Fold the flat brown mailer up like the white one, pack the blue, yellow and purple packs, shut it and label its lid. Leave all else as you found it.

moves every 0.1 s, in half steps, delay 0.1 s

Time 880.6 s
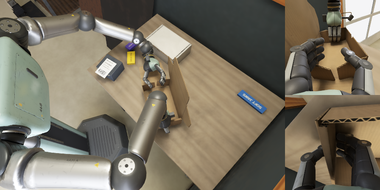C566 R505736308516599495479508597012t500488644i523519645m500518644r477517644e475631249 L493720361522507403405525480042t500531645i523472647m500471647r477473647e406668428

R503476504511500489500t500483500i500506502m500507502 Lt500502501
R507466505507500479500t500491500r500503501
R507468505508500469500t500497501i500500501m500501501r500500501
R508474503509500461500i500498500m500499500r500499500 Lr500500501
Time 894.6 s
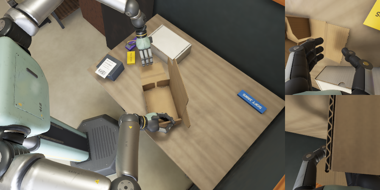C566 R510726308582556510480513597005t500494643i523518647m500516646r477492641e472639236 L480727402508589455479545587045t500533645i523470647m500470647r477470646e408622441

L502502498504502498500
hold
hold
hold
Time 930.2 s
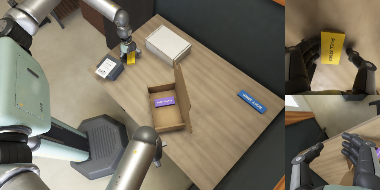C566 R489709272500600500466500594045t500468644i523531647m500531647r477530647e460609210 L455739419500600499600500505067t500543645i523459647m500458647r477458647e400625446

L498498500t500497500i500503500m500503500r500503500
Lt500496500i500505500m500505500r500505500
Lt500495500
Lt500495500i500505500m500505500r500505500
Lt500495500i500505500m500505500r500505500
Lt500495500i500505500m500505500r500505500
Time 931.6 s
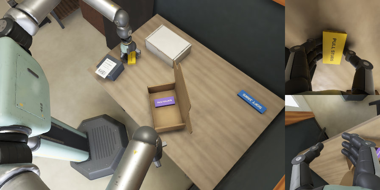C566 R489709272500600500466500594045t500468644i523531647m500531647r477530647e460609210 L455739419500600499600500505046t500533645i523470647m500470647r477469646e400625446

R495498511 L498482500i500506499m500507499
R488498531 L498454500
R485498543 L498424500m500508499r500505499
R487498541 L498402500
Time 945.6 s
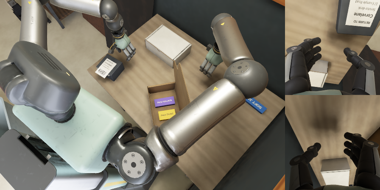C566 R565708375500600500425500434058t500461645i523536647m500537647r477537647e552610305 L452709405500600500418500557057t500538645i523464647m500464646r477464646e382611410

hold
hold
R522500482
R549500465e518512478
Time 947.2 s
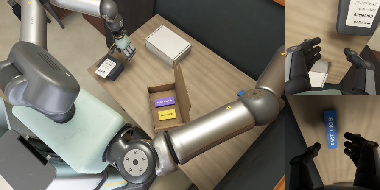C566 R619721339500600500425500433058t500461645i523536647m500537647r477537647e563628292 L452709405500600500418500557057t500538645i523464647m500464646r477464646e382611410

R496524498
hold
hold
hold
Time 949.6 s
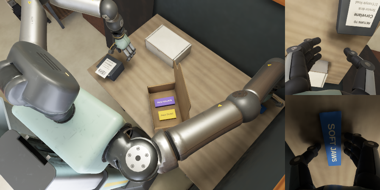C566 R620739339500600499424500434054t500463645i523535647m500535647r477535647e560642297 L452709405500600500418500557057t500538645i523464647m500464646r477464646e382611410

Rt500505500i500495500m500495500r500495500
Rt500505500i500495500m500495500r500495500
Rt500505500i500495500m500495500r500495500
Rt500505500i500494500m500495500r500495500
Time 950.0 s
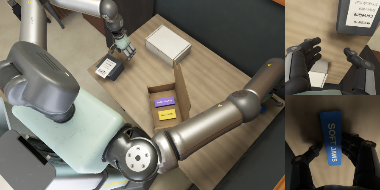C566 R620739339500600500425500434046t500466645i523530647m500529647r477530647e560642297 L452709405500600500418500557057t500538645i523464647m500464646r477464646e382611410

Rt500506500i500494500m500499500r500495500
Ri500494500r500495500
Rt500506500i500494500m500501500r500495500
Rt500506500i500494500r500495500
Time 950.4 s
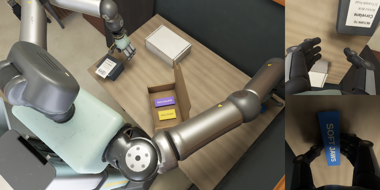C566 R620739339500600500424500434041t500470646i523525647m500528647r477525647e560642297 L452709405500600500418500557057t500538645i523464647m500464646r477464646e382611410

Rt500503499i500498499m500498499r500499499
Rt500507498i500497499m500496499r500497499
Rt500511496i500495498m500494499r500495498
R496486496t500512496i500494498m500495499
R496458496i500493498r500494498
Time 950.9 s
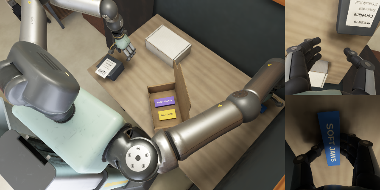C566 R620739339500600499425500434036t500472645i523525647m500525646r477525647e561641297 L452709405500600500418500557057t500538645i523464647m500464646r477464646e382611410

R494422497t500511497m500496499
R494394497r500493498
R482388498500498500500r500493499
R460396505500494500500
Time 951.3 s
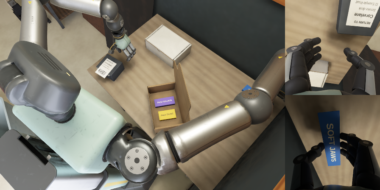C566 R619719340500600500425500434036t500472644i523525647m500525646r477525646e563627292 L452709405500600500418500557057t500538645i523464647m500464646r477464646e382611410

R432424512500488500500
R398462520500480500500
R385488524500478500500
R390496524499478501500
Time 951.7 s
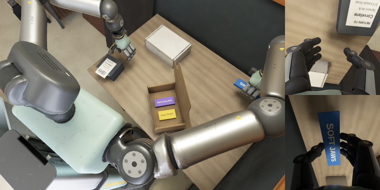C566 R599709344501600500434501425036t500472644i523525647m500525646r477525647e565618280 L452709405500600500418500557057t500538645i523464647m500464646r477464646e382611410

R412496520500482503500e497488500
R435496515501488501500
R460498507500494500500
R482498501
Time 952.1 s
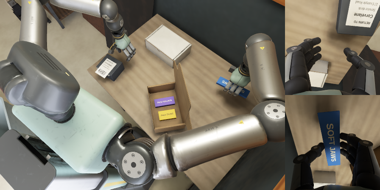C566 R585709347501600500442500419036t500472644i523525647m500525646r477525647e565616279 L452709405500600500418500557057t500538645i523464647m500464646r477464646e382611410

hold
hold
R499498499501498501500
hold
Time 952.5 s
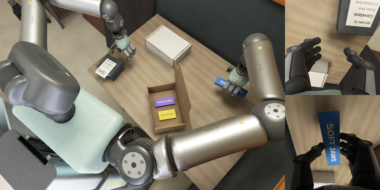C566 R584709347500600500442500418036t500472644i523525647m500525646r477525647e565616279 L452709405500600500418500557057t500538645i523464647m500464646r477464646e382611410

R499496499500500500500
B499502498
B496506490
B493512479
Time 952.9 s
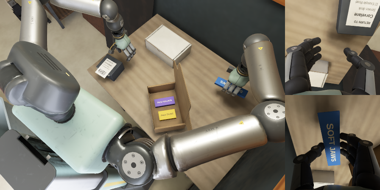C566 R584709346500600500441500419036t500472644i523525647m500525646r477525647e564616277 L452709405500600500419500558057t500538645i523464647m500464646r477464646e383611410

B489518468
B486524458
B483530448
B480535440
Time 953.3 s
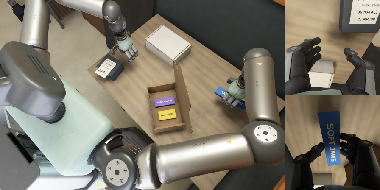C566 R581709330500600500433500425036t500472644i523525647m500525646r477525647e556616266 L456709402500600500425500566057t500538645i523464647m500464646r477464646e386611414

B478538435
B477541429
Rt500510498m500495499r500493498 B477543425
B476545423
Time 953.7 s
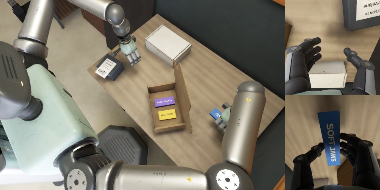C566 R566709295500600500418500443036t500472644i523525647m500525646r477525647e524616238 L461709395500600500443500582057t500538645i523464647m500464646r477464646e398611424

B475546422
B476544424
B477542427
B478540430
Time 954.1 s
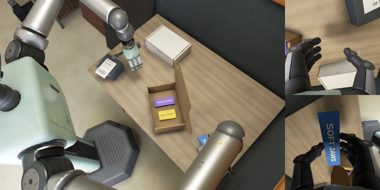C566 R544709266500600500407500464036t500472645i523524647m500525646r477525647e490616219 L465709387500600500463500593057t500538645i523464647m500464646r477464646e411611429

B480536436
B482532444
B485527453
B487522462
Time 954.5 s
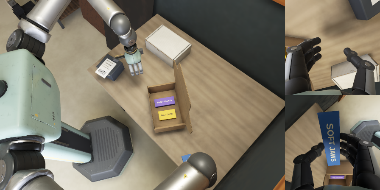C566 R524709247500600500402500481036t500472645i523524647m500525646r477525647e462616211 L467709380500600500480500598057t500538645i523464647m500464646r477464646e421611432

B491516472
B494509483
hold
hold
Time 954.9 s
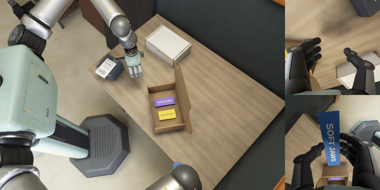C566 R516709242500600500401500487036t500472645i523524647m500525646r477525647e453616209 L468709378500600500486500599057t500538645i523464647m500464646r477464646e424611432

R498498498
hold
hold
hold
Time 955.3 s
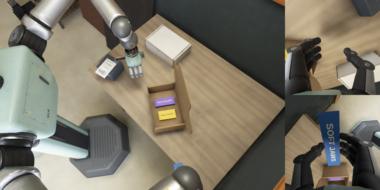C566 R517709242500600500401500486036t500472645i523524647m500525646r477525647e453616209 L468709378500600500486500599057t500538645i523464647m500464646r477464646e424611432

hold
hold
R498498506
R492498532
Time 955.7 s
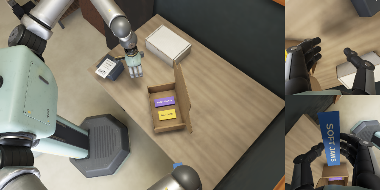C566 R517709242500600500401500486036t500472645i523524647m500525646r477525647e453616209 L468709378500600500486500599057t500538645i523464647m500464646r477464646e424611432

R486498564
R483498596
R479500620e532496564
R477500634e535484582
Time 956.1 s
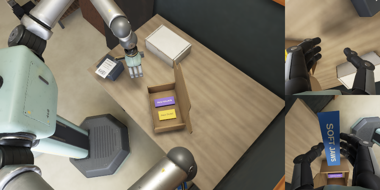C566 R514710262500600500401500486036t500472645i523524647m500525646r477525647e458616218 L468709378500600500486500599057t500538645i523464647m500464646r477464646e424611432

R477498634e533486588
R477498632e531496592
R477500632
R479500628
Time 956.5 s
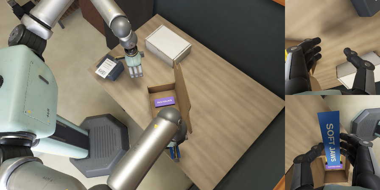C566 R509710291500600500401500486036t500472645i523524647m500525646r477525647e464614237 L468709378500600500486500599057t500538645i523464647m500464646r477464646e424611432

R479500626
R479500626
R479504622e499496614
R483520608e495506610
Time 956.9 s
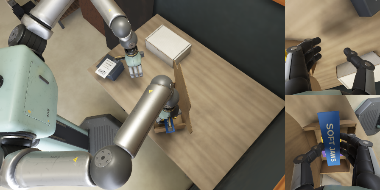C566 R505711320499600500401499486036t500472645i523524647m500525646r477525647e466615261 L468709378500600500486500599057t500538645i523464647m500464646r477464646e424611432

R491538584500498498500e495528590
R496562548
R506570512
R508564498
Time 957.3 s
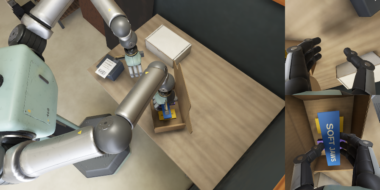C566 R504722332500600499401500485036t500472645i523524647m500525646r477525647e466620273 L468709379500600500486500599057t500538645i523464647m500464646r477464646e424611432

R504550496
R502534498
R498524498
R498512498
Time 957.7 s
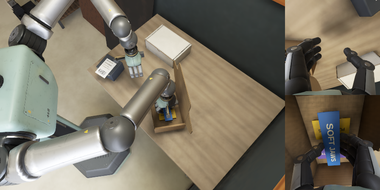C566 R506733332500600500401500486036t500472645i523524647m500525646r477525647e466629276 L468709378500600500486500599057t500538645i523464647m500464646r477464646e424611432

hold
hold
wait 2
R498500496t500508498i500495499m500496499r500495499
Rt500503500i500498500m500499500r500498500
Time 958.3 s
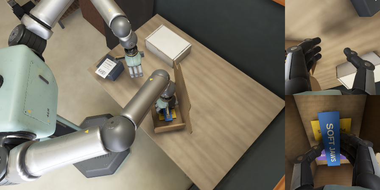C566 R506734332500600500401500485036t500472645i523524647m500525646r477525646e466630276 L468709378500600500486500599057t500538645i523464647m500464646r477464646e424611432

Rt500499500i500501500m500501500r500501500
hold
Rt500499500i500501500m500501500r500502500
Ri500501500m500502500
Rt500497500i500503500m500503500r500504500
Rt500495499i500506500m500505500r500508500
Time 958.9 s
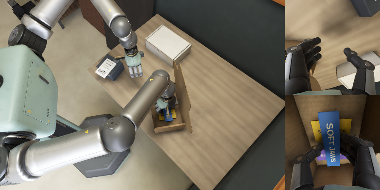C566 R506734332500600500401500486041t500469645i523526647m500527646r477526646e466630276 L468709378500600500486500599057t500538645i523464647m500464646r477464646e424611432

Rr500509500
Rt500498500r500508501
R496494498m500502500r500506501 L500496498500502500500
R494468498t500501500r500505501 L506488494500514500500
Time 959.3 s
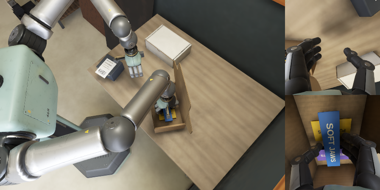C566 R505733332500600500401500485048t500465645i523532647m500531646r477534647e466630276 L468709378500600500486500599057t500538645i523464647m500464646r477464646e424611432

R492438498r500501500 L514478492500528500500
R488410494r500497500 L522468488500542500500
R486396488 L528460486500554500500
R490392466 L530458484500558498500
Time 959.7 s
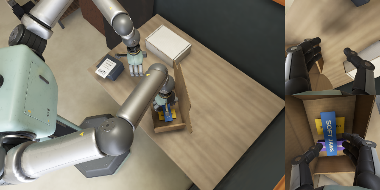C566 R504716331501600500401501485048t500466645i523532647m500532646r477534647e466618271 L473703376500600499517501599057t500538645i523464647m500464646r477464646e426607429

R496398438e488426442 L532458484500560498500e512468470
R499406414506500502500e485428414 L534456484498560498500e508468472
R503410398512500504500 L532456484494560496500e502476482
R505416394524500506500 L530460484490558492500e494484496
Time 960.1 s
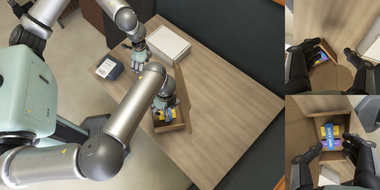C566 R504695314500600504401500485048t500466645i523532647m500532646r477533647e463603251 L480694373501600497559502581057t500538645i523464647m500464646r477464646e426601424

R511418398536500508500 L530460488486556488500
R533426408538500508500 L528462490482554488500
R561436424534500506500 L528462490480552488500
R586456453520500504500 L530464492480552488500
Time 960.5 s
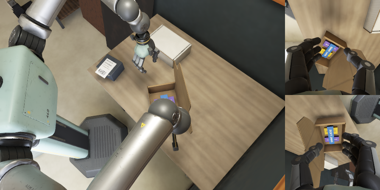C566 R512678294495595531401500485048t500466645i523532647m500532646r477533647e456602224 L487685370506598483587504550057t500538645i523464647m500464646r477464646e423599427

R594478481506500502500 L536466496480552488500
R578488497 L560466510480546490500
R554490500 L584466521484536492500e534492456
R526494498 L590472525492520494500
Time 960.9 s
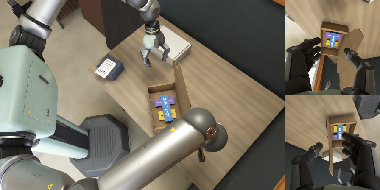C566 R529674292494594534401499485048t500466645i523532647m500532646r477532647e461602239 L501678372504594467598502517057t500538645i523464647m500464646r477464646e426598423

L580478525
L560486522500500498500
L544490518
L522496510
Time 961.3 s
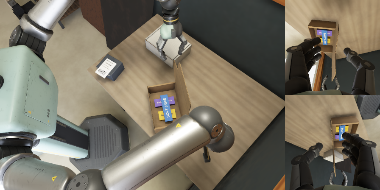C566 R530674291495594534401499485048t500466645i523532647m500532646r477532647e461602240 L516675376504594466599501514057t500538645i523464647m500464646r477464646e434598411

hold
L496500502500500500500
L496498500
hold
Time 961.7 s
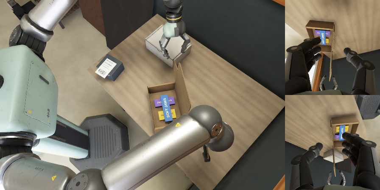C566 R530674291495594533401499485048t500466645i523532647m500532646r477532647e461602240 L517675377504594466599501514057t500538645i523464647m500464646r477464646e435598410

hold
hold
R496500498
L494498500
hold
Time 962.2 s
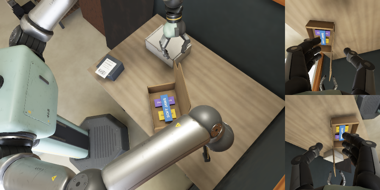C566 R530674291495594533401499485048t500466645i523532647m500532646r477532647e461602240 L517675377504594466599501514057t500538645i523464647m500464646r477464646e435598410

hold
hold
R494522506502500498500t500503500i500496500m500497500r500496500 L498522490500500498500t500496500i500504500m500503501r500503500
R492546514502498498500t500505500i500495500m500496500r500495500 L498546482t500495500i500505500m500507501r500505500
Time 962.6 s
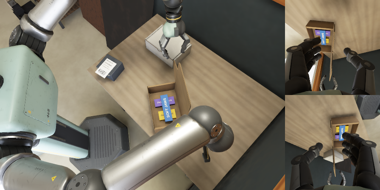C566 R530674291495594533401499485048t500466645i523532647m500532646r477532647e461602240 L517675377504594466599501514057t500538645i523464647m500464646r477464646e435598411

R492560520500498498500m500496500r500495500 L500562476502502498500t500495500i500505500m500505500
R494562522500498498500t500502499i500498499m500499500r500498499 L502564476t500494500i500505500m500505500r500505500
R494554518t500510498i500494499m500495500r500494499 L500554480t500494500i500506500m500505500r500505500
R494538514t500502500i500499500m500498500r500499500 L498536486t500499500i500501500m500501500r500501500
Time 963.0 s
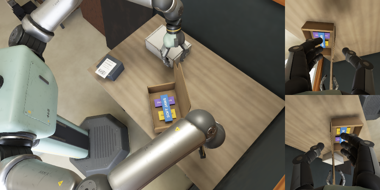C566 R529688296495594534401501484041t500470644i523527647m500528646r477528646e463610237 L517689372505594467599500513045t500533645i523469647m500469647r477469647e438606412

R494518508t500506499i500497500m500497500r500497500 L496518492t500492498i500504499m500504499r500504499
Rt500498501i500502500m500501500r500501500 Lt500498500i500502500m500502500r500501500
Rr500501500 Lt500495499m500502500r500502500
Ri500502500 Lt500490497i500506499m500505499r500505499
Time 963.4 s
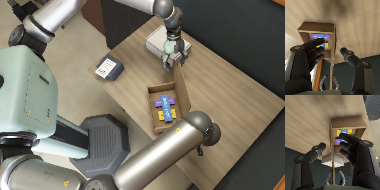C566 R528692297495594534401501484034t500474644i523525646m500526646r477525646e464612237 L517693370505594466599499513037t500528645i523473647m500473646r477472646e438608412

Lt500501500i500501500m500501500r500501500
Li500499500
Rt500503500i500497500m500497500r500497500 L498498500t500500502i500502501m500502501r500501501
Rt500505500i500496500m500496500r500496500 L498498500500502500500t500497501i500505500m500504500r500504500
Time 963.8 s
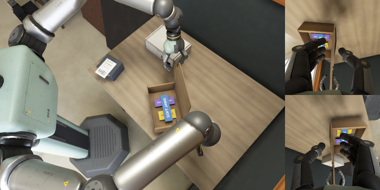C566 R529692297495594534401501484037t500472645i523526646m500527646r477526646e464612237 L517693370505594466599499514034t500526644i523475647m500475646r477474646e438608412

Ri500496500r500496500 Li500505500m500505500r500504500
Rt500504500i500496500m500496500r500496500 L498498498500502500500t500495500i500506500m500505500r500505500
Rt500504500i500496500m500496500r500496500 Lt500495500i500505500m500505500r500504500
Rt500504500i500496500m500496500r500496500 L498498500500502500500t500495500i500505500m500505500r500504500
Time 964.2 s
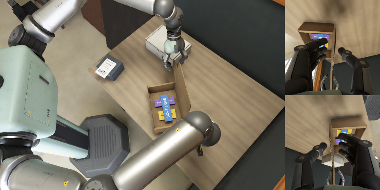C566 R529692297495594534401501484028t500477645i523522646m500522646r477522646e464612237 L518693370505594466599499512025t500522645i523480647m500480647r477478646e438608411

Rt500504500i500496500m500496500r500496500 L498498500t500495500i500506500m500505500r500505500
Rt500504500i500496500m500496500r500496500 Lt500495500i500505500m500505500
Rt500504500i500496500m500496500r500496500 Lt500495500i500505500m500505500r500504500
Rt500504500i500496500m500496500r500496500 Lt500495500i500506500m500505500r500505500
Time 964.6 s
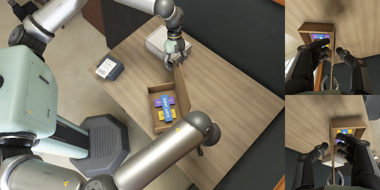C566 R529692297495594534401501484019t500481645i523517646m500518646r477517646e464612237 L518693370504594466599500511014t500517645i523486647m500485647r477483646e439608411

Rt500504500i500496500m500496500r500496500 Lt500495500i500506500m500505500
Rt500504500i500496500m500496500r500496500 Lt500495500i500506500m500505500r500505500
Rt500504500i500496500m500496500r500496500 Lt500495500i500506500m500505500r500505500
Rt500504500i500496500m500496500r500496500 Lt500497500m500505500r500505500
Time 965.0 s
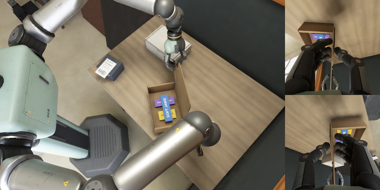C566 R529692297495594534401501484010t500486645i523513646m500513646r477513646e464612237 L518693370504594466599500511004t500512645i523492647m500491647r477488646e439608411

R494498498500506500500t500504500i500496500m500496500r500496500 L494498500500494498500t500500499i500501499m500505500r500505500
R490498498498518500500t500504500i500496500m500496500r500496500 L490498498500484498500t500500499r500505500
R484498498498530500500t500499500i500496500m500496500r500496500 L484500496502472500500t500497499i500503499m500501499r500500499
R480498500498540498500t500499500i500495500m500496500r500495500 L480500494502460500500t500492498i500505499m500502499r500501499
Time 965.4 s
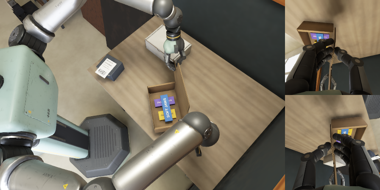C566 R528692297498594533400501493003t500489645i523509646m500509646r477509646e463613233 L517692370508594467598499520001t500512645i523494647m500494647r477493647e436608415

R478498502498548498500m500496500r500501500e490506462 L478498492502452500500t500488496i500506498m500503498r500502498
R476498504498552498500t500505499i500500499m500500499r500499500 L478498490502448500500t500487495i500506498m500505498r500505498
R476498506498554500500t500510497i500499499m500499499r500497498 L480498488502446500500r500506498e490500514
R478500508498554502500t500514494i500498498m500498498r500493497 L482498484502446500500i500504498m500506497r500508497
